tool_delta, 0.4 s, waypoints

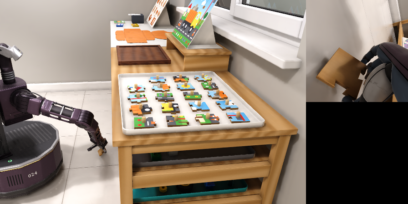R -316 1111 1543, 40 90 16, -36 -1 93, 37, tips 12 5 96, 12 73 96, 5 37 56, -8 35 50, -18 34 45. Base. Camera 1161, 1 43 90, 100 -2 0

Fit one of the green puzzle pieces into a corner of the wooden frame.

R502500495493476488486t500505500i500495500m500500500r500499501l500500500 B500500500
